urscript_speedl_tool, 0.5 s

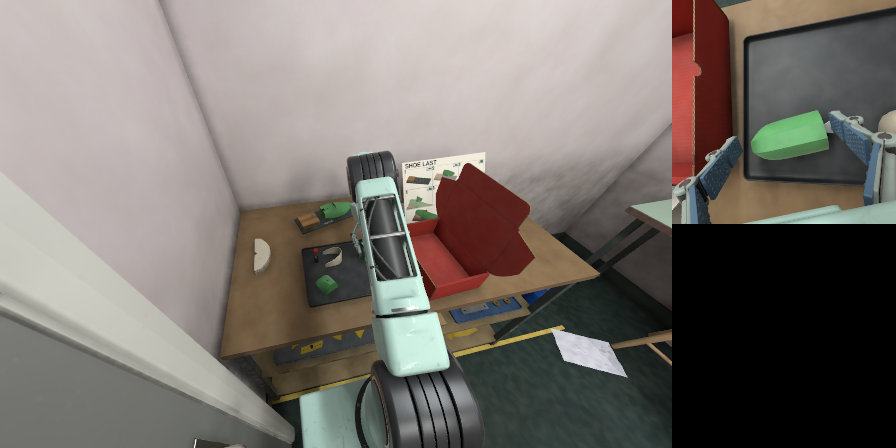R 150 664 598, 26 90 -34, -91 11 -40, 121. Base. Head -13 43. Camera 1526, 0 68 73, 100 0 0

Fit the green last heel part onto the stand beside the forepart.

speedl(in_tool([-0.001, 0.000, 0.002, 0.00, 0.00, 0.01]), a=5)
rq_move(94)
set_base([0.000, 0.000, 0.000])
set_head([0.00, 0.00])
